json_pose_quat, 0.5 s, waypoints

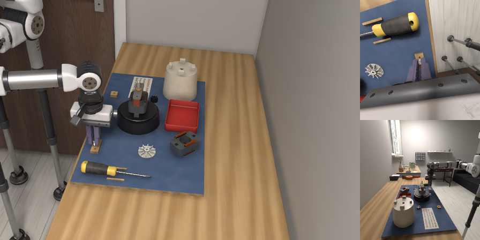R 603 -177 57, 0 0 -100, -95 -33 0, 8. Base. Camera 1122 -900 827, -26 75 -61, 92 38 8
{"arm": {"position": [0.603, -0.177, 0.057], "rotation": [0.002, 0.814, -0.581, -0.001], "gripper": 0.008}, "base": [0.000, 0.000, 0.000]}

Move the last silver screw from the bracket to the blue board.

{"arm": {"position": [0.603, -0.177, 0.041], "rotation": [0.002, 0.815, -0.580, 0.000], "gripper": 0.000}}
